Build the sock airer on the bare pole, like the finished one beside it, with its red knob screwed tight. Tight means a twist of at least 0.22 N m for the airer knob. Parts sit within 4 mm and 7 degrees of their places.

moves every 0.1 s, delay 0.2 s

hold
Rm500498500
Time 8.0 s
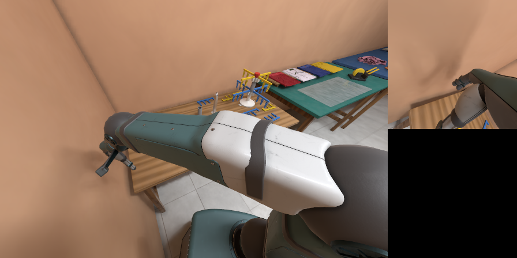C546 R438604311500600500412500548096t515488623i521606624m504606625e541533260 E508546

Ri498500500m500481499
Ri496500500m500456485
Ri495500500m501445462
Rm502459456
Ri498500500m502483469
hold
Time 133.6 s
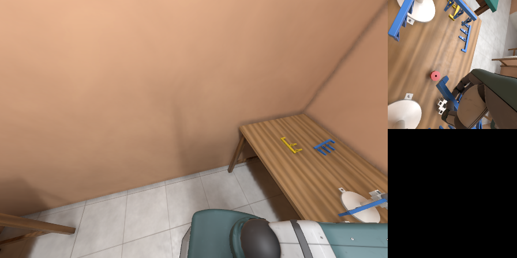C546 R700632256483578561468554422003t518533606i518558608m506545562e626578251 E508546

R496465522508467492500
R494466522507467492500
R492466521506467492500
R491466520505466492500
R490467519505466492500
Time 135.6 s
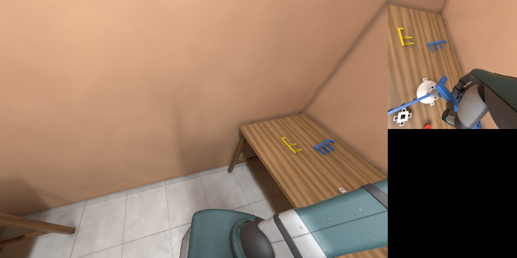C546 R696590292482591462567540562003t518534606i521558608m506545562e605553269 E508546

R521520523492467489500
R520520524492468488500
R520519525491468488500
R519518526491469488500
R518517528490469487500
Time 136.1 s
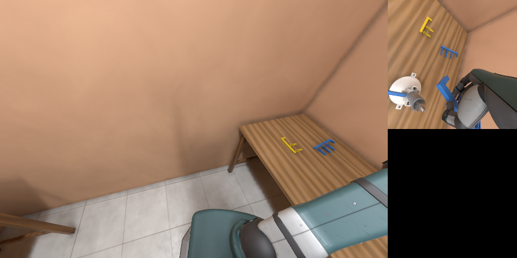C546 R709601303527583452529541587003t518533607i518558608m506545562e606556274 E508546

R516516529489469486500
R516516531489470486500
R515515531488470486500
R513513532488470485500
R510513533487471484500
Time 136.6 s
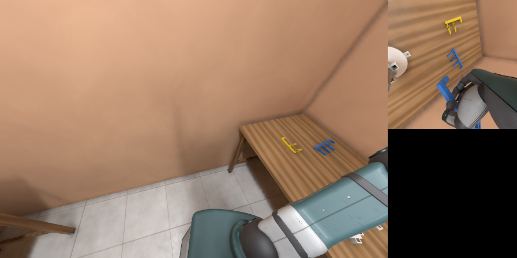C546 R720609319570563465491556582003t518533607i518558608m506545562e607559279 E508546

R508512535487472484500
R507511535486472484500
R505510536486473483500
R502511536486473482500
R499509537485474481500
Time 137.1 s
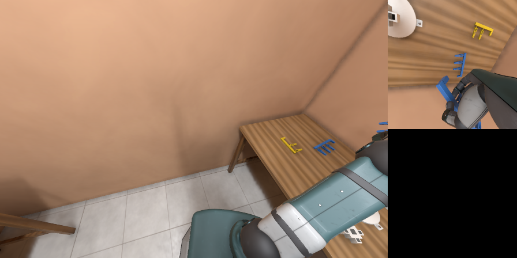C546 R726615339594533498473579555003t518533607i518558608m506545562e608562285 E508546

R497509536485475481500
R495509536485476481500
R494508531486479483500
R493505525489484486500
R496503514494491492500
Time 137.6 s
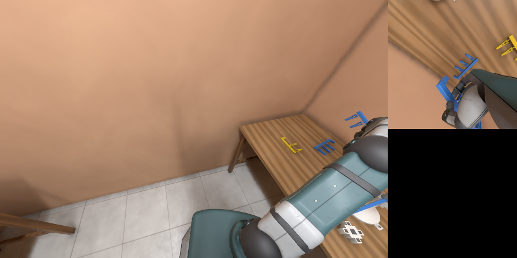C546 R725619359593505538487597520003t518533607i518558608m506545562e607565291 E508546

hold
R499500501t501512494i503488492
Rt501507497i502491495
Rt500505497i501493496
hold
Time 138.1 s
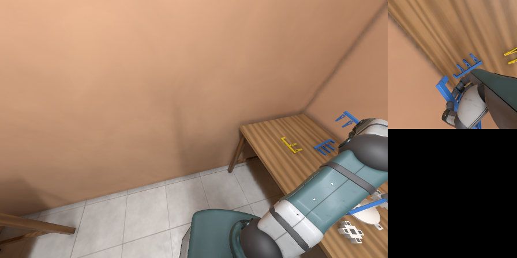C546 R724620364588499548495599511003t518533607i519558608m506545562e607566293 E508546

B496500500
B486500500
R500499499 B471500501
B457500504
B447499506
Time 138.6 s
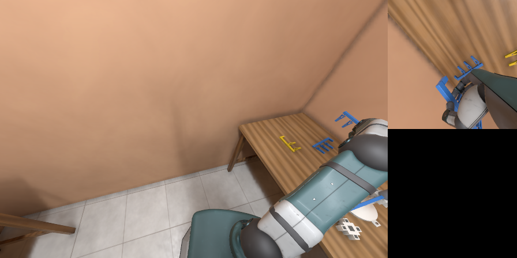C546 R724620364588500548495599511003t518533607i518558608m506545562e607566294 E508546

B442499505
B441499503
B445499501
B453499501
B464499500
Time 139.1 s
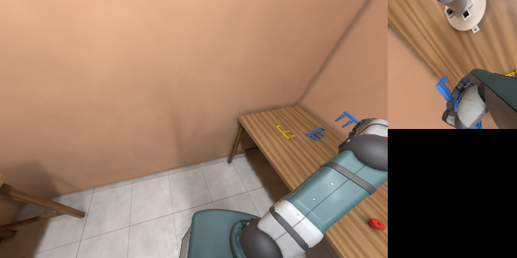C546 R724619365588499548495599511003t518533607i518558608m506545562e607566296 E508546

B479499499
hold
hold
hold
hold
